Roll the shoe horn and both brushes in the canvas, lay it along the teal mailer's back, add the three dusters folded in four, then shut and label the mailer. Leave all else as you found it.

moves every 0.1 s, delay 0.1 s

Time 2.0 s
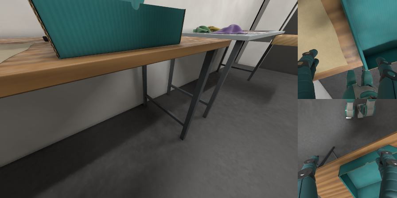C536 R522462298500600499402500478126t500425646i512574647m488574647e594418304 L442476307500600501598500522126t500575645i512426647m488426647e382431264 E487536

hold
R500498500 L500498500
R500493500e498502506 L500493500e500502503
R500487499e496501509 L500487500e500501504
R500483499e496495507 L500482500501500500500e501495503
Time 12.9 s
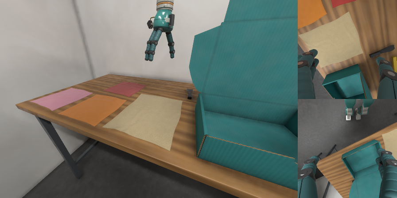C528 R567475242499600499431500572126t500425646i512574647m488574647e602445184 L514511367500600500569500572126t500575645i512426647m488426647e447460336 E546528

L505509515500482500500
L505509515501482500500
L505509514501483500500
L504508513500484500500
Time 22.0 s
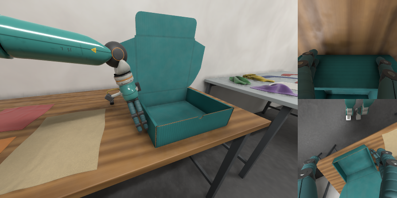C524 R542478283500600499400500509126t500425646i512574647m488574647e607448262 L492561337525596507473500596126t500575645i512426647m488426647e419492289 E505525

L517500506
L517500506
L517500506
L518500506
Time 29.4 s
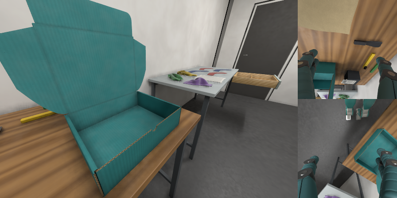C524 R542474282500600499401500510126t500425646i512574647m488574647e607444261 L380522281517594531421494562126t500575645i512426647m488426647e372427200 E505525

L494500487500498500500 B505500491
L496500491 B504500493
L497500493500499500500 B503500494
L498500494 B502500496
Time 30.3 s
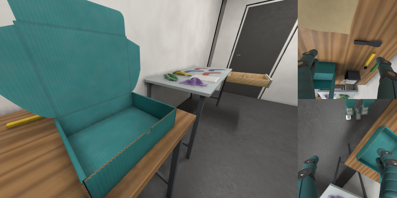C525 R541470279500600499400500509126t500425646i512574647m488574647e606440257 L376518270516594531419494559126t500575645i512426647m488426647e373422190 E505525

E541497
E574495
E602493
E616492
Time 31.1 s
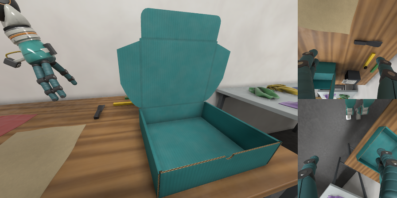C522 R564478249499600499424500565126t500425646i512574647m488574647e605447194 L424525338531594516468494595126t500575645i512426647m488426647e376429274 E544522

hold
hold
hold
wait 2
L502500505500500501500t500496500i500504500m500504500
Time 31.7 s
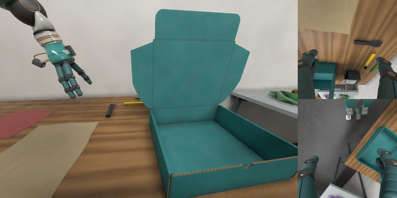C522 R567474240499600499430500572126t500425646i512574647m488574647e602444182 L436522341532594514477494597126t500575645i512426647m488426647e382425282 E546522

L505500510t500488500i500512500m500512500
L508501516499501502500t500488500i500512500m500512500
L511501520499501504500t500490500i500511500m500511500
L513503525499501505500t500493500i500511500m500511500
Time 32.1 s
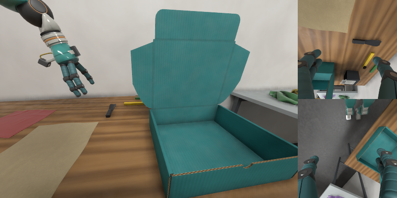C522 R567474240499600499430500572126t500425646i512574647m488574647e602444182 L438522346530595512478494597109t500564646i512438647m488437647e384428289 E546522

L515504527499501505500t500494500i500511500m500511500
L516504527499501505500t500494500i500511500m500511500
L516504527499501505500t500494500i500511500m500511500
L516506526499501505500t500493500i500511500m500511500
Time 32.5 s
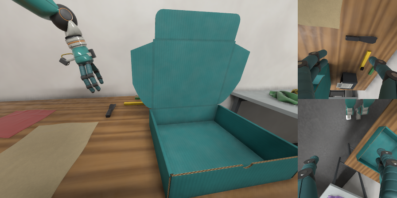C522 R567474240499600499430500572126t500425646i512574647m488574647e602444182 L445523358523597510480495598090t500556646i512450647m488450647e389436303 E546522

L516507525499501505500t500492500i500511500m500511500
L517507524500501505500t500491500i500511500m500511500
L518507524500501505500t500491500i500511500m500511500
L518507523499501505500t500491500i500505500m500505500
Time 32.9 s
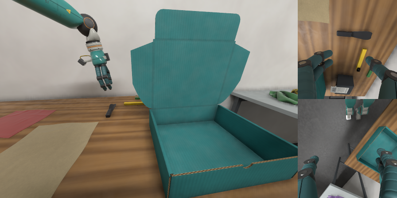C522 R567474240499600499430500572126t500425646i512574647m488574647e602444182 L452526369516598508482495598068t500547646i512462647m488462647e395448314 E546522

L518508522499501505500t500492500i500504500m500505500
L518509521500500504500t500490500
L518510520500500503500t500498499i500505499m500504499
L518511519500501503500t500490498i500510498m500510498
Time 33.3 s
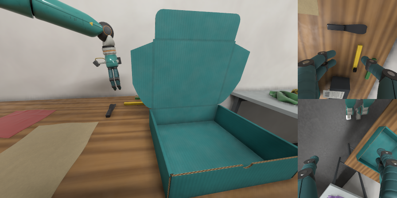C522 R567474240499600499430500572126t500425646i512574647m488574647e602444182 L460530379509599506482495598053t500537646i512467647m488468647e404460323 E546522

L519514519500501503500t500498499i500502499m500501499e527518515
L519516518501500503500t500489498i500505499m500505499
L519517517501500503500t500500501i500495501m500495501
L519518516500500503500
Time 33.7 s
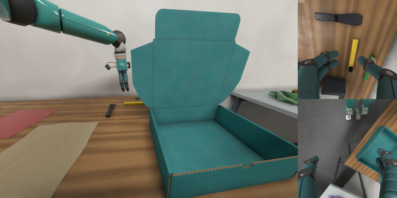C522 R567474240499600499430500572126t500425646i512574647m488574647e603444182 L467535386505600506483495598043t500532645i512472646m488472646e414466329 E546522

L519519516500500503500
L517519514500500503500
L515517511
L512513508501500501500
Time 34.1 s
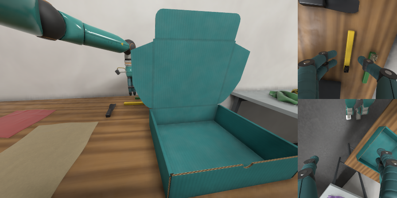C522 R567474240499600499430500572126t500425646i512574647m488574647e603443182 L476544394501600505484495599047t500532646i512469647m488469647e431476333 E546522

L508508506501500501500
L504504503
hold
hold
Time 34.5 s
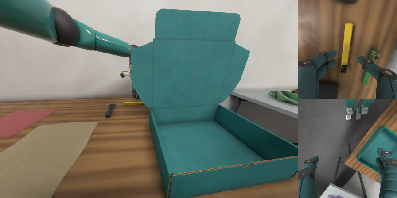C522 R567474240499600499430500572126t500425646i512574647m488574647e603443182 L479547396500600506484494599047t500533646i512468647m488469647e435477333 E546522

hold
hold
L500506500499501500500
L500513500499502500500
L500520499498503500500
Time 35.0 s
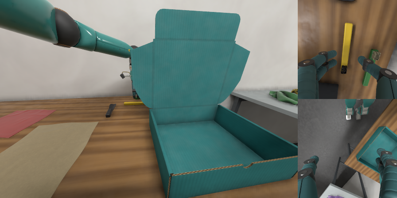C522 R567474240499600499430500572126t500425646i512574647m488574647e603444182 L479550396500600505485495599047t500533646i512468647m488469647e436479333 E546522

L500523499498504500500
L500521499498503500500
L500514500499502500500
L500507500
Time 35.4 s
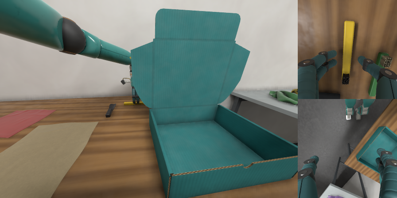C522 R567474240499600499430500572126t500425646i512574647m488574647e603443182 L478559395500600502490498599047t500533646i512468647m488469647e439484333 E546522

hold
hold
hold
L500501500
L500504500499500500500
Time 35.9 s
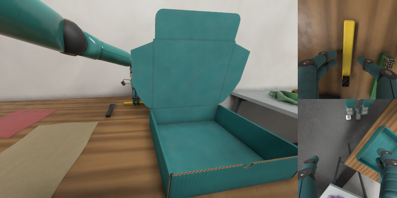C522 R567474240499600499430500572126t500425646i512574647m488574647e603443182 L478559395500600502490498599047t500533646i512468647m488469647e439484333 E546522

L500505500
L500503500
L500502501
L500502500
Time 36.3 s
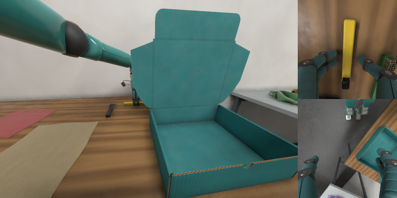C522 R567474240499600499430500572126t500425646i512574647m488574647e603443182 L478561395500600501490499599047t500533646i512468647m488469647e441485333 E546522

L500502500
L500502500
L500503500
L500503500
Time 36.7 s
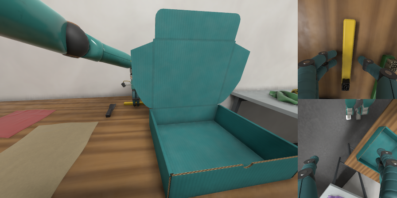C522 R567474240499600499430500572126t500425646i512574647m488574647e603443182 L479562395500600501490499600047t500533646i512468647m488468647e441486333 E546522

L500500500
hold
hold
hold
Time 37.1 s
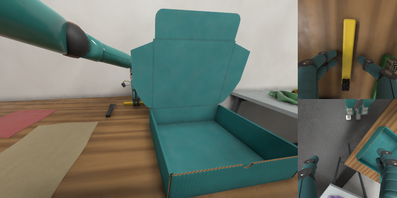C522 R567474240499600499430500572126t500425646i512574647m488574647e603443182 L479562395500600501490499599047t500533646i512468647m488468647e441486333 E546522

hold
hold
L500499500
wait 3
Lt500495500i500505500m500505500
hold
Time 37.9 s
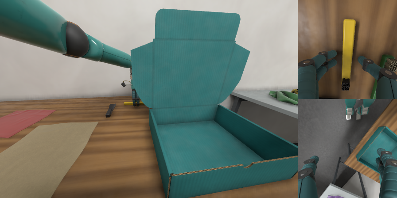C522 R567474240499600499430500572126t500425646i512574647m488574647e603443182 L478562395500600501490499599046t500532646i512469647m488469647e441485333 E546522

Lt500495500i500505500m500505500
Lt500494500i500505500m500505500
Lt500495500i500505500m500505500
Lt500494500i500505500m500505500
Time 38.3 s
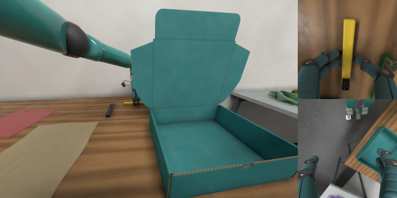C522 R567474240499600499430500572126t500425646i512574647m488574647e603443182 L479562395500600501490499599034t500526646i512474647m488474647e441485333 E546522

Lt500494500i500505500m500505500
Lt500494500i500505500m500505500
Lt500495500i500505500m500505500
Lt500495500i500505500m500505500
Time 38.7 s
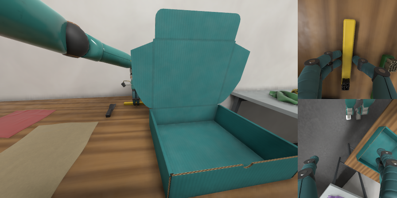C522 R567474240499600499430500572126t500425646i512574647m488574647e603443182 L479562395500600501490499599021t500518646i512481647m488480647e441485333 E546522

Lt500499500i500505500m500505500
Lt500496498i500502499m500502499
L500500500t500491497i500505498m500505498
Lt500486494i500508496m500508496
Li500509497m500509497
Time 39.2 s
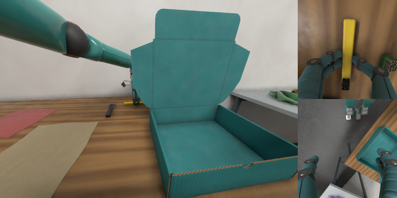C522 R567474240499600499430500572126t500425646i512574647m488574647e603443182 L479562395500600501490499599019t500518646i512482647m488482647e441485333 E546522

Lt500487495i500510497m500510497
hold
hold
L499491499
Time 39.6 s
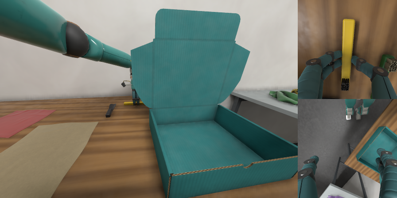C522 R567474240499600499430500572126t500425646i512574647m488574647e603443182 L479561395500600501490499599017t500516645i512482647m488482647e441485333 E546522

L497480498500501500500
L495471496499502500500
L493469494499504500500
L490474491499510500500
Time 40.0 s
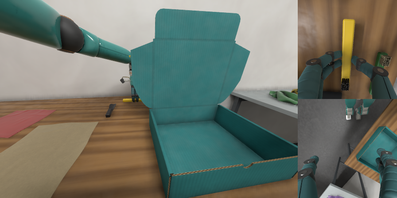C522 R567474240499600499430500572126t500425646i512574647m488574647e603443182 L477552394500600501492499600017t500516645i512482647m488482647e434479333 E546522

L488483489499516500500
L486489488499518500500
L484490487500519500500
L482491485500519500500
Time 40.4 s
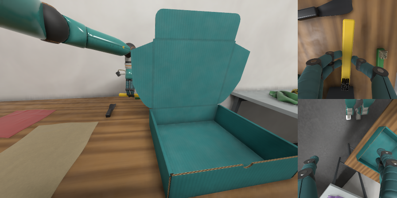C522 R567474240499600499430500572126t500425646i512574647m488574647e603443182 L471545389499600500516500599017t500516645i512482647m488482647e423473332 E546522

L482492484499519500500
L481493484499519500500
L480494484500519500500
L480495483500518499500
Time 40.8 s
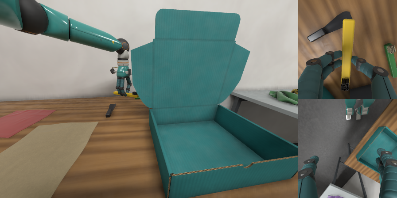C522 R567474240499600499430500572126t500425646i512574647m488574647e603443182 L463541382499600501544500590017t500516645i512482647m488482647e412468328 E546522

L480495482499518499500
L480496483499519500500
L480497483500519500500
L480497482500519500500
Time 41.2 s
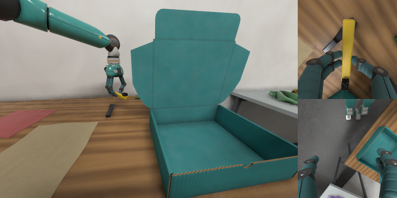C522 R567474240499600499430500572126t500425646i512574647m488574647e603443182 L454540374500600501568500573017t500516645i512482647m488482647e402460322 E546522

L481498482499519500500
L482499483499519500500
L483499483500518500500
L483499483500518500500
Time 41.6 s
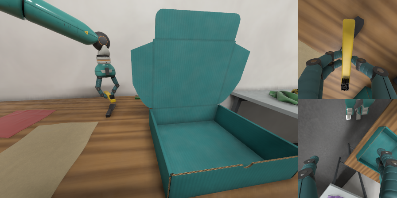C522 R567474240499600499430500572126t500425646i512574647m488574647e603443182 L446539366500600501586500551017t500516645i512482647m488482647e396452317 E546522

L483500482499518500500
L482501482499519500500
L482501482499519500500
L483501482500519499500
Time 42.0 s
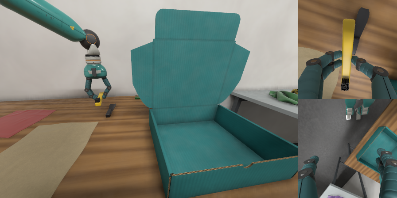C522 R567474240499600499430500572126t500425646i512574647m488574647e603443182 L438539358500600500597500524017t500516645i512482647m488482647e392444311 E546522

L483501481500519499500
L482501481500518500500
L482501481499519500500
L483502481499519500500
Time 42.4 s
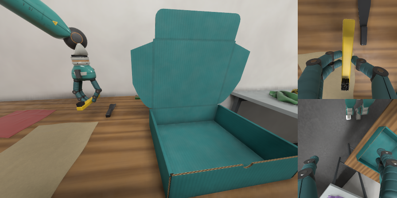C522 R567474240499600499430500572126t500425646i512574647m488574647e603443182 L431540350500600501600500495017t500516645i512482647m488482647e390436304 E546522

L483503481500519500500
L483502482500518500500i500511496m500511496e495489486
L483502481500519500500
L485503482500519500500
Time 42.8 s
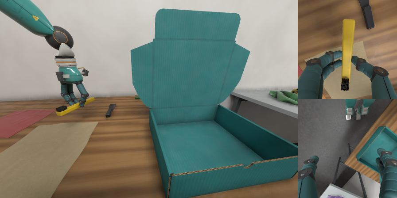C522 R567474240499600499430500572126t500425646i512574647m488574647e603444182 L423541342500600500594500467017t500516645i512482646m488482647e388431298 E546522

L485504481500519500500
L486504482500519500500
L486504482499519500500
L487504483499518500500
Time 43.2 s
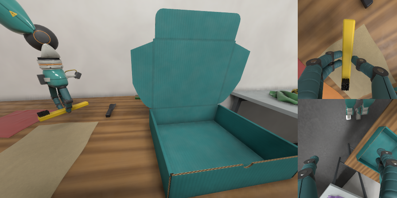C522 R567474240499600499430500572126t500425646i512574647m488574647e603443182 L417542334500600501583500444017t500516645i512482646m488482646e388428294 E546522

L489505483500518500500
L490505484500519500500
L491505485500519500500
L493507486500519500500
